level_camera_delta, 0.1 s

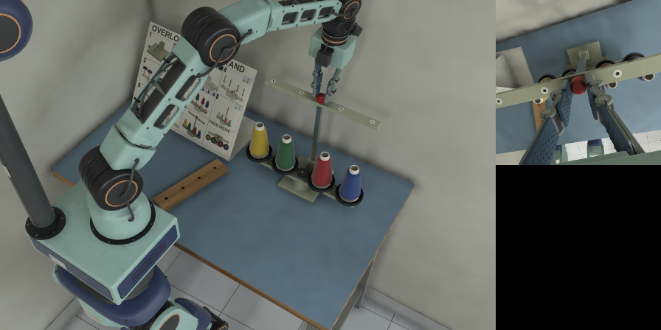R 189 1001 1123, -6 100 4, 83 7 -55, 23. Base. Camera 2083, -1 75 66, 100 1 0

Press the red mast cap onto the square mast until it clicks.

R500507500500500501490 B500500500
